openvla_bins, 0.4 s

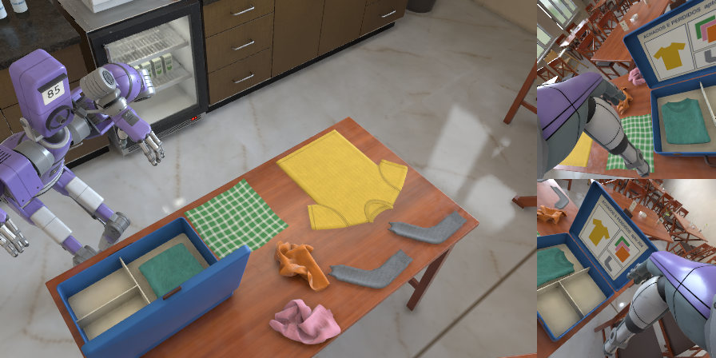R -643 135 1186, -3 64 77, 87 39 -29, 96, tips 15 -12 123, 21 106 124, 4 106 125, -13 107 122. L -370 -74 1385, -3 64 77, -87 -39 29, 96, tips 15 12 123, 21 -106 124, 4 -106 125, -13 -107 122. Base. Camera 1486, 3 -64 -77

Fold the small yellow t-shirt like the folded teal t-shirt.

128 128 128 128 128 128 255 128 128 128 128 128 128 128 128 128 128 128 128 128 128 128 128 128 128 255 128 128 128 128 128 128 128 128 128 128 128 128 132 139 127
